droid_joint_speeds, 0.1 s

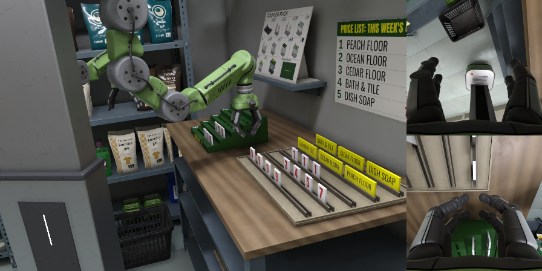R joints 48 -5 38 80 118 151 -45, 353 -498 112, 1 1 -100, -41 91 0, 18, tips 19 -17 147, 18 17 147, -18 16 146, -18 -16 146. L joints -10 34 29 42 49 -133 148, 639 102 167, 0 0 -100, 0 -100 0, 126, tips 18 74 147, 18 -74 147, -18 -74 147, -18 74 147. Torso joints 794. Base. Camera -852 -596 503, 93 20 -31, 18 -98 -9

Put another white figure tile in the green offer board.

[0.23, -0.05, -0.14, 0.09, 0.19, -0.23, -0.05, 0.86, 0.000, 0.000, 0.000, 0.000, 0.000, 0.000, 0.000, 0.000, 0.000, 0.000, 0.000, 0.000, 0.00, 0.02, -0.02, -0.01, -0.01, 0.01, -0.01, 0.00, 0.000, 0.000, 0.000, 0.000, 0.000, 0.000, 0.000, 0.000, 0.000, 0.000, 0.000, 0.000, 0.000, 0.000, 0.000, 0.00]
